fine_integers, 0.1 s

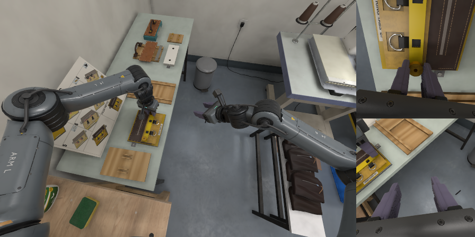R 528 -99 981, 49 51 -71, 72 -70 0, 58. L 556 166 873, 1 0 -100, 30 95 0, 25. Base. Camera 220 2 1551, 41 2 -91, 4 -100 0
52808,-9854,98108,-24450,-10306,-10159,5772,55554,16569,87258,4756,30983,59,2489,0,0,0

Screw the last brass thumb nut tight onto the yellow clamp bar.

52809,-9853,98113,-24448,-10308,-10160,5772,55553,16569,86858,4766,30975,60,21,6,-8,-2
